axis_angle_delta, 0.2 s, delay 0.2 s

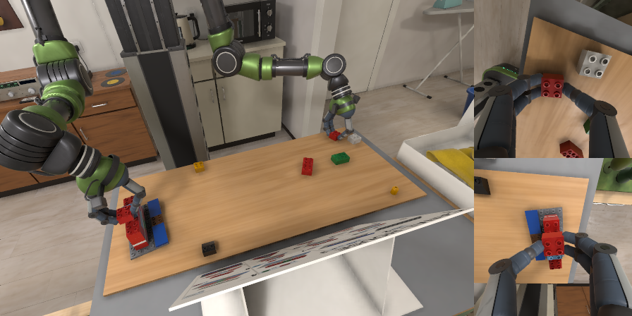R 580 -23 132, 1 -4 -100, 29 -95 4, 25, tips 0 -21 144, 12 22 146, -12 21 146. L 275 639 29, 0 0 -100, 93 37 0, 25, tips 0 20 144, 12 -22 146, -12 -22 146. Camera 941 230 547, -76 4 -64, 13 99 -9

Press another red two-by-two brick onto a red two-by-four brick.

right position: -0.1 0.0 -1.1; rotation: 0.29 0.96 0.04 0.5; gripper: 1.0; thumb: 0.0 2.8 -1.3; index: 0.0 -2.4 -1.0; middle: 0.0 -2.5 -1.0
left position: 0.0 0.0 0.0; gripper: 1.0; thumb: 0.0 -2.7 -1.3; index: 0.0 2.5 -1.0; middle: 0.0 2.5 -1.0
